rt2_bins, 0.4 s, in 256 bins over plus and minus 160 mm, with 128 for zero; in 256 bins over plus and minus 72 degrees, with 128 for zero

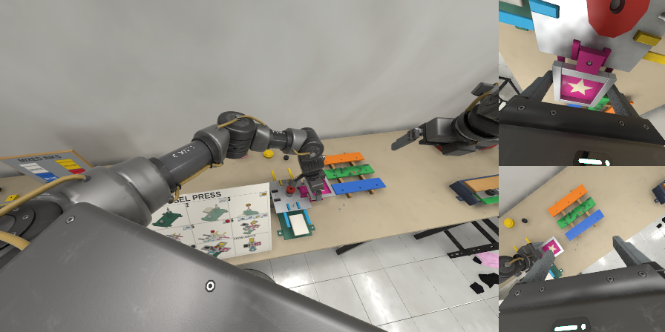R 580 -305 404, 45 -4 -89, 10 -99 9, 110. L 572 -109 96, 16 -31 -94, 87 48 -1, 99. Base. Head 20 52. Camera 121 26 728, 58 21 -78, 34 -94 0

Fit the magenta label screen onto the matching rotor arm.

0 128 128 128 128 128 128 0 128 128 120 128 128 128 48 128 128 128 128 128
